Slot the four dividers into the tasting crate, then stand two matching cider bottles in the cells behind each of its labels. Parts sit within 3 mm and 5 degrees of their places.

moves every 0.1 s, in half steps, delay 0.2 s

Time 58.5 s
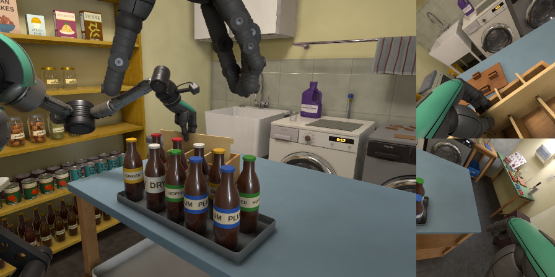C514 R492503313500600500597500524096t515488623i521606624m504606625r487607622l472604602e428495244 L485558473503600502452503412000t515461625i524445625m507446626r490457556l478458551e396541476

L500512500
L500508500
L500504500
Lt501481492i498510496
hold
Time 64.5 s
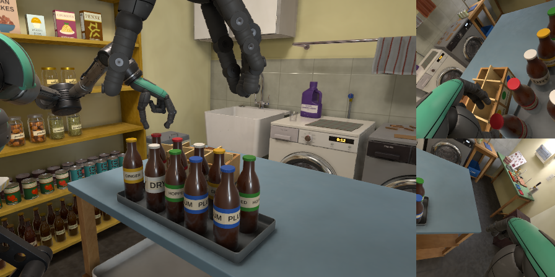C514 R492503313500600500597500524096t515488623i521606624m504606625r487607622l472604602e428495244 L464541446500600500405500469043t515482625i524424626m506424625r490460566l478461559e379527487

L498522499
L497532501
L497536501
L497534501
L498530499
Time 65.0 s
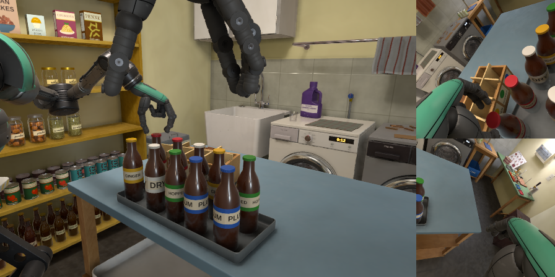C514 R492503313500600500597500524096t515488623i521606624m504606625r487607622l472604602e428495244 L464547446500600500405500469043t515482625i524424626m506424625r490460566l478461559e376528487

L501518498
hold
L500500500
hold
Lt500496500i500503500m500502500
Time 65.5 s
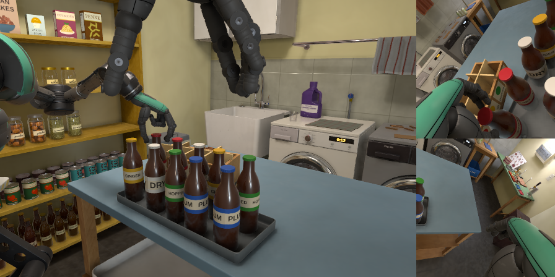C514 R492503313500600500597500524096t515488623i521606624m504606625r487607622l472604602e428495244 L463551446500600500405500469043t515482625i524424626m506424625r490460566l478461559e374528487

Lt500494500i500506500m500505500
hold
Lt500495500i500506500m500505500
Lt500496500i500506500m500505500
Lt500496500i500506500
Lt500496500i500506500m500504500
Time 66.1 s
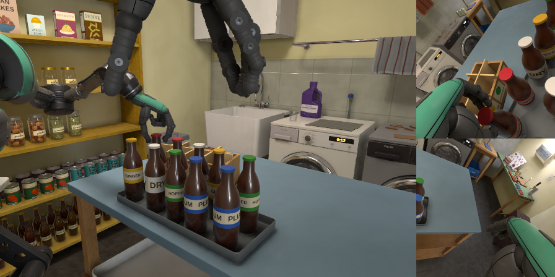C514 R492503313500600500597500524096t515488623i521606624m504606625r487607622l472604602e428495244 L463551446500600500405500469030t515476625i524431626m506429625r490460566l478461559e374528487

Lt500495500i500506500m500505500
Lt499500500i500506500
Li500502499m500505500
Lt500501499m500505500
hold
